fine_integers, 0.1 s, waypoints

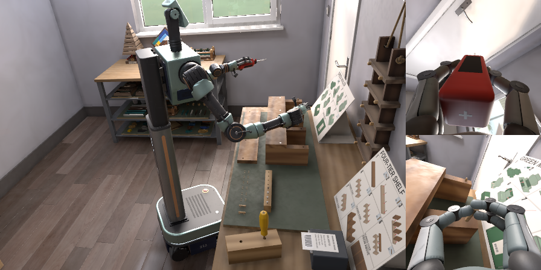R 664 -235 952, 64 73 -25, 76 -54 37, 0, tips 0 -9 129, 12 4 129, -12 7 131. L 590 270 1087, 100 -2 1, 2 65 -76, 35, tips 0 25 144, 12 -28 147, -12 -27 147. Base. Camera -308 -1622 1784, 23 83 -51, 94 -32 -10
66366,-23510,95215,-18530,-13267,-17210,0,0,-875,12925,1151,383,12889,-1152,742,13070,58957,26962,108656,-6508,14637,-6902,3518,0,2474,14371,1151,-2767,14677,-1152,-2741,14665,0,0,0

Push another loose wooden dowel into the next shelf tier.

66684,-23197,94615,-18558,-13161,-17097,0,0,-594,12785,1152,485,12969,-1151,517,12911,58966,26919,108670,-6516,14643,-6904,2073,0,-996,12584,1151,53,13748,-1151,-114,13835,2,-1,3
